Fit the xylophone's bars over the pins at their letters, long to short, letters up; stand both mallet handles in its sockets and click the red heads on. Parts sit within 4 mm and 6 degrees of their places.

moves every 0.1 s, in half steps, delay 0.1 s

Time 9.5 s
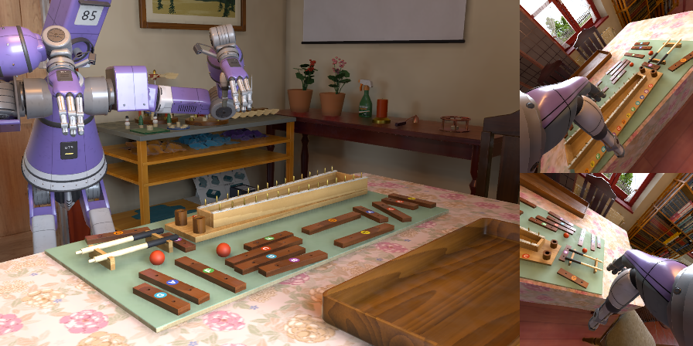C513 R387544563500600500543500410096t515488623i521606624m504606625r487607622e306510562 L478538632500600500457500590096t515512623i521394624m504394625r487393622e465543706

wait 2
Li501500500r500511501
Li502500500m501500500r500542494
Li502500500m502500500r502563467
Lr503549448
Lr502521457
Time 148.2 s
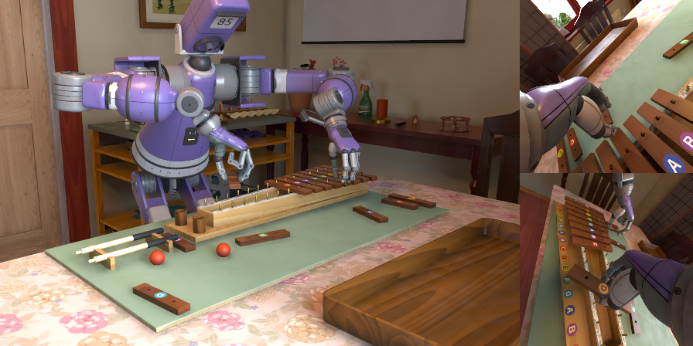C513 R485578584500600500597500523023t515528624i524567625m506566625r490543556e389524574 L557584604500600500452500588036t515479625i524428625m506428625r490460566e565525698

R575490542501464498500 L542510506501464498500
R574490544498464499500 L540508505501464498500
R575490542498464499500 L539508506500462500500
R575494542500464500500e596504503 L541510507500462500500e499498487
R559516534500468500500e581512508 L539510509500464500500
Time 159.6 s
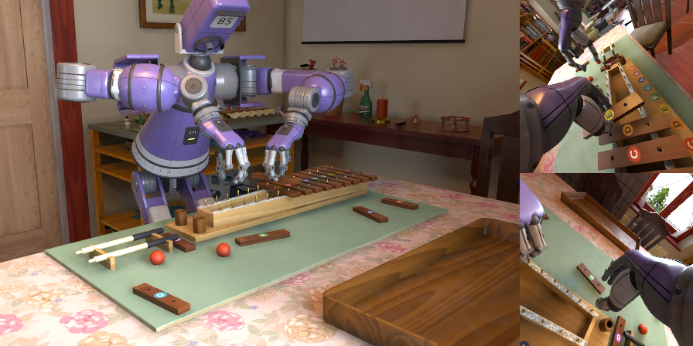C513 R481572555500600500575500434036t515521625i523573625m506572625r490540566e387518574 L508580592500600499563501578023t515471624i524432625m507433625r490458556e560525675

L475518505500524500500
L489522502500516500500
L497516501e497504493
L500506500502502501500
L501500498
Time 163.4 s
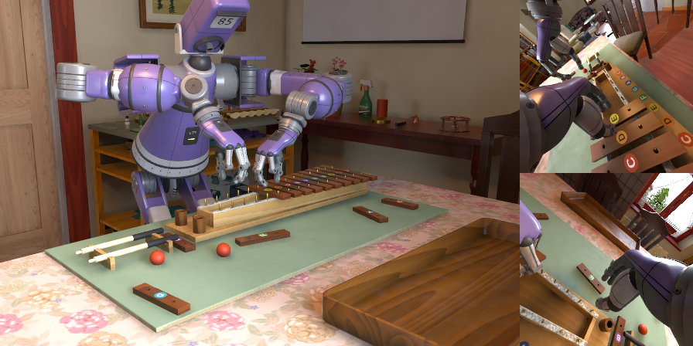C513 R481572555500600500575500434036t515521625i523573625m506572625r490540566e387519574 L505582593500600500569500572036t515479624i524428625m506428625r490457558e560526674

R514518490500508500500 L531468501500464500500t500499500r500501505
R529536481500514500500 L541478503500462500500r500501504
R543550471500520500500 L547488505500464500500r500502504e509482530
R550564464500524500500 L550492504500464500500
R554568461498526499500 L550494504500464500500
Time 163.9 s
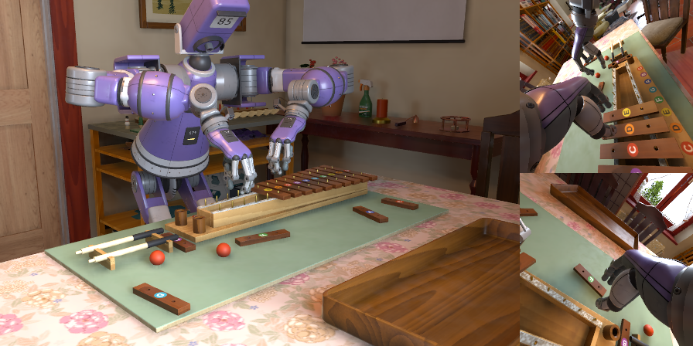C513 R488581550500600501566501425036t515521625i523573625m506572625r490540566e399523572 L515575594500600500541500591035t515479624i524428625m506428625r490460565e562521681

R550566464498524499500 L548496503500464500500
R544564469498524499500e571530501 L550496504500462500500
R530554479498518499500 L550496504500462500500
R514542490498512499500 L548494503500464500500
R502526497 L548494503501464498500
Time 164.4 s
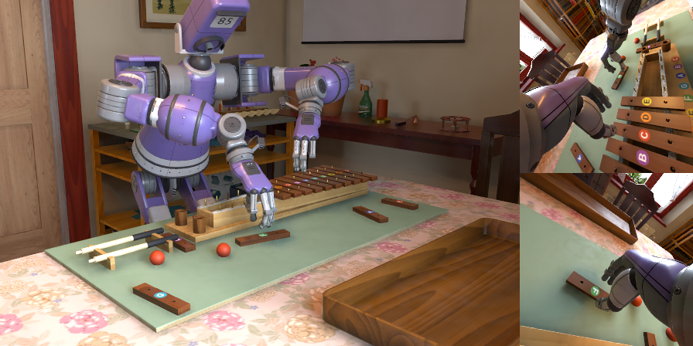C513 R499598542500600501550500414036t515521625i523573625m506572625r490540566e413531572 L529574595500600500507500600035t515479624i524428625m506428625r490460566e564520687

L547494505501464498500
L547496505500464500500
L544496502500468500500e502494508
R501500498 L535496501501474498500e501490506
L523496501501482498500
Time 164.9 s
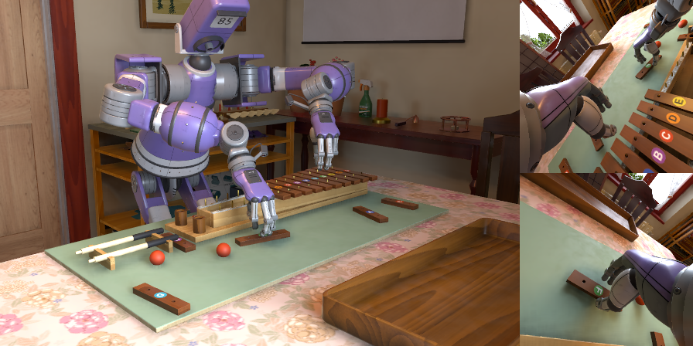C513 R499600542501600500549500413036t515521625i523573625m506572625r490540566e414533572 L541573596500600500476500597035t515479624i524428625m506428625r490460566e564519689

L512498500500490500500
hold
L502502501
hold
hold
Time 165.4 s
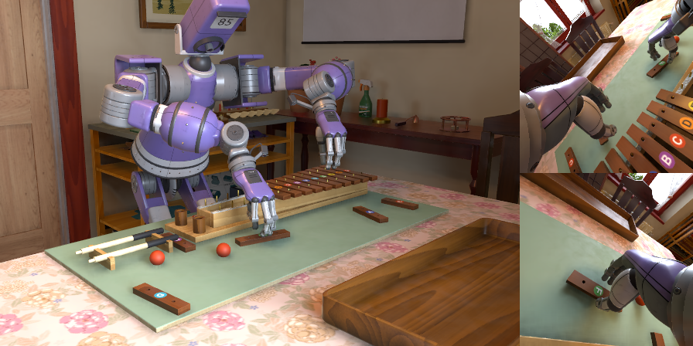C513 R499600542501600500549500413036t515521625i523573625m506572625r490540566e414533572 L544572596500600500469500595035t515479624i524428625m506428625r490460566e564519690

R500502500
R499510502
R499518502501500503500
R500518500
R502514501t500504500i500498500m500497500
R502510501t500506500i500496500m500495500
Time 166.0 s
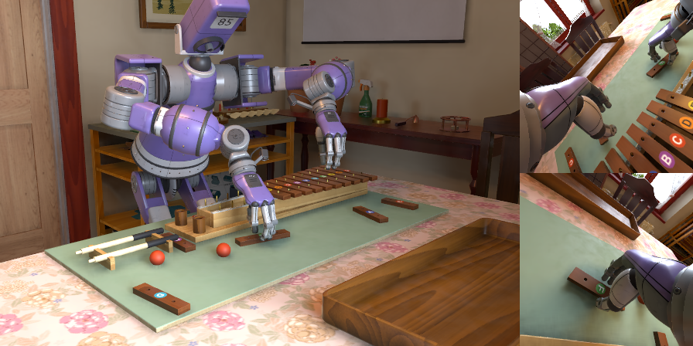C513 R499603542499600500549501413036t515521625i523573625m506572625r490540566e415534572 L544572596500600500469500595035t515479624i524428625m506428625r490460566e564519690

R500506500i500496500m500495500
Rt500505500i500496500m500495500
Rt500505500i500496500m500495500
Rt500500499i500496500m499500500
Rt500503499i500499500m500499499
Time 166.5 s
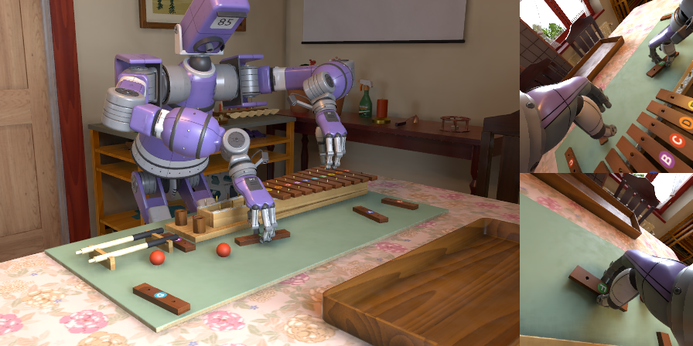C513 R499604542499600500549500413025t515527625i523567625m507566626r490540566e415535572 L544572596500600500469500595035t515479624i524428625m506428625r490460566e564519690

Rt500508498i500499499m500497498
Rt501513497i500497499m500494498r500500497
Rt501513497i499495499
Rm500493498r500500497
Rr500500497
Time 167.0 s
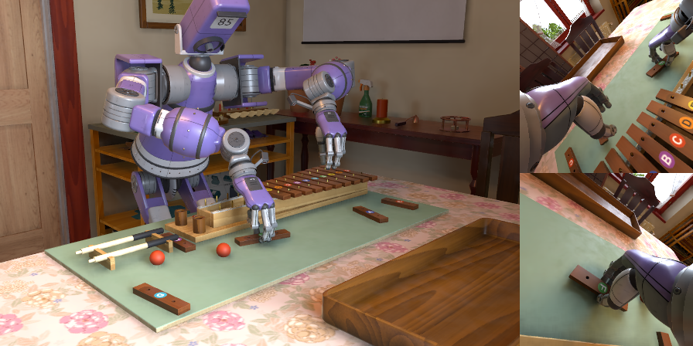C513 R499604542499600500549501413023t515528624i523567625m506567625r490540563e415535572 L544572596500600500469500595035t515479624i524428625m506428625r490460566e564519690

hold
Rr500500497
R500498500
R500484500r500501497
R500470500500494500500e489478498
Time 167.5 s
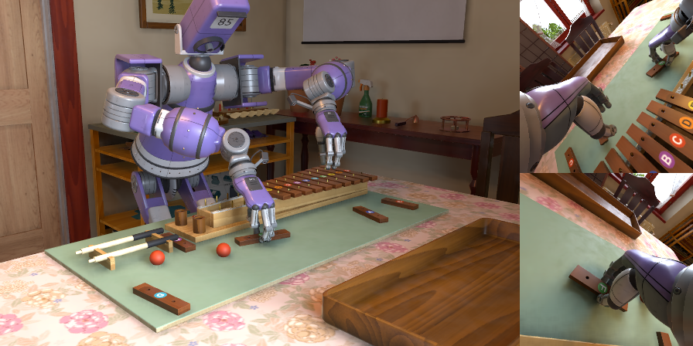C513 R499604542499600500549501413023t515528624i523567625m507566625r490540559e414534572 L544572596500600500469500595035t515479624i524428625m506428625r490460566e564519690

R499462502500482500500e488472497
R501462503500472500500r500501499
R499462504500466500500
R499462509501464498500
R500462514501464498500r500501499
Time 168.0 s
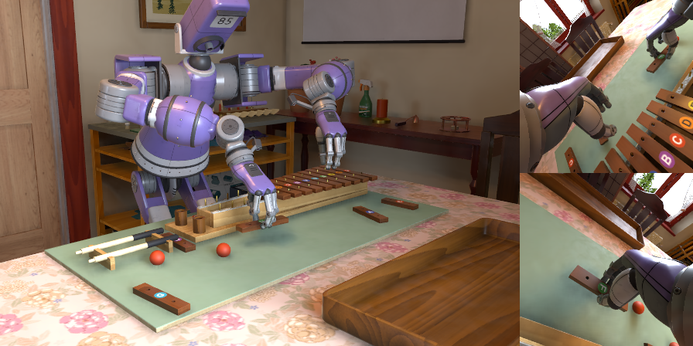C513 R499594543499600500567500426023t515528624i523567625m507566625r490542556e409528572 L544573596500600500469500595035t515479624i524428625m506428625r490460566e564518690

R500462519500464500500
R499464523500464500500
R499472528500464500500e486480500
R499476531500462500500
R500480533500464500500 L500500500
